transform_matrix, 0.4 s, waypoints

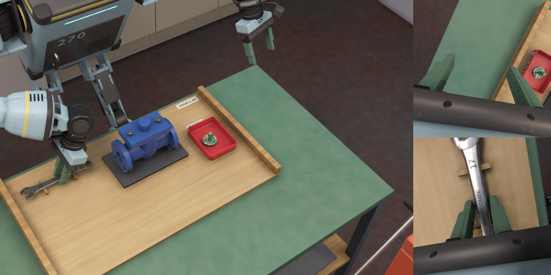R 473 -280 30, 0 -40 -92, -100 0 0, 24. L 520 371 226, 38 11 -92, 26 -97 -1, 80. Base. Camera 1468 -558 1341, -52 41 -75, 57 82 5
right matrix: 0.005 -1.000 0.000 0.473 -0.918 -0.005 -0.397 -0.280 0.397 0.002 -0.918 0.030; gripper: 0.024
left matrix: 0.889 0.257 0.379 0.520 0.233 -0.966 0.109 0.371 0.394 -0.009 -0.919 0.226; gripper: 0.080
base: 0.000 0.000 0.000

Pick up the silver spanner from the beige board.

right matrix: 0.006 -1.000 0.001 0.473 -0.918 -0.005 -0.397 -0.280 0.397 0.001 -0.918 0.034; gripper: 0.000
left matrix: 0.889 0.257 0.379 0.519 0.233 -0.966 0.109 0.371 0.395 -0.009 -0.919 0.226
